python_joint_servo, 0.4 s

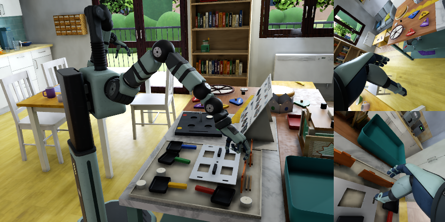R joints 153 36 -57 93 1 -7 10, 312 -703 973, 0 1 -100, 30 -95 -1, 63, tips 13 1 105, 20 76 105, 5 77 105, -8 34 55. L joints 160 -7 -86 110 -78 -31 -15, 345 422 1201, 0 0 -100, -100 0 0, 81, tips 13 10 103, 18 -89 104, 3 -89 105, -11 -90 102. Torso joints 719. Base. Camera -368 -1379 1518, 46 81 -36, 86 -51 -5
right.servo_j([2.668, 0.632, -0.988, 1.617, 0.017, -0.129, 0.179])
right.gripper.move(0.063)
right.move_thumb(0.013, 0.001, 0.105)
right.move_index(0.020, 0.076, 0.105)
right.move_middle(0.005, 0.077, 0.105)
right.move_ring(-0.008, 0.034, 0.055)
left.servo_j([2.801, -0.126, -1.494, 1.916, -1.360, -0.543, -0.255])
left.gripper.move(0.081)
left.move_thumb(0.013, 0.010, 0.103)
left.move_index(0.018, -0.089, 0.104)
left.move_middle(0.003, -0.089, 0.105)
left.move_ring(-0.011, -0.090, 0.102)
torso.move(0.719)
base.move(0.000, 0.000, 0.000)

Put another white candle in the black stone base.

right.servo_j([2.615, 0.856, -1.046, 1.275, 0.031, -0.271, 0.221])
right.move_ring(-0.009, 0.034, 0.055)
